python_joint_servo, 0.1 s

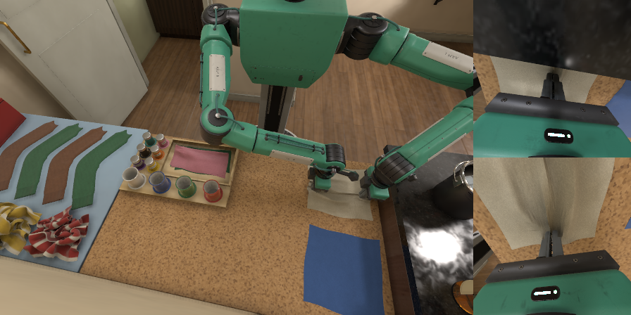R joints 78 -8 -102 82 80 -78 1, 468 188 16, 0 0 -100, 100 1 0, 3. L joints 80 69 -104 115 -104 70 -41, 473 368 15, 0 0 -100, 100 0 0, 2. Torso joints 627. Base. Camera 872 -23 817, -51 -12 -85, -18 98 -3
right.servo_j([1.369, -0.135, -1.778, 1.425, 1.394, -1.364, 0.023])
right.gripper.move(0.003)
left.servo_j([1.393, 1.206, -1.815, 2.016, -1.819, 1.229, -0.707])
left.gripper.move(0.002)
torso.move(0.627)
base.move(0.000, 0.000, 0.000)

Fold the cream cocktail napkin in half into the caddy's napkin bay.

right.servo_j([1.383, -0.132, -1.764, 1.436, 1.404, -1.380, 0.025])
right.gripper.move(0.000)
left.servo_j([1.407, 1.215, -1.804, 2.029, -1.806, 1.251, -0.708])
left.gripper.move(0.000)
